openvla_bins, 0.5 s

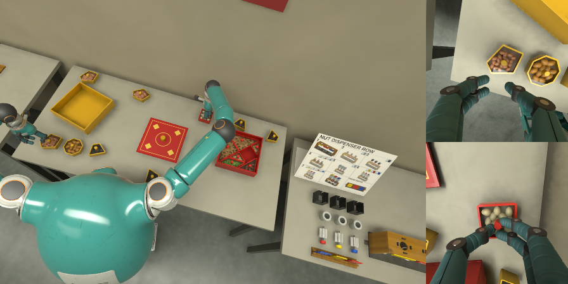R -32 -153 1367, -13 43 89, 27 -85 45, 2, tips 0 -11 144, 12 13 146, -12 5 143. L -791 -8 1111, -14 42 90, 99 4 14, 26, tips 0 22 146, 12 -21 146, -12 -20 146. Base. Camera 1208, 14 -42 -89

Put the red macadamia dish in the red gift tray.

131 129 124 127 127 130 0 128 129 128 128 125 127 128 127 128 128 128 128 128 128 128 52 128 128 128 128 128 128 128 128 128 128 128 128
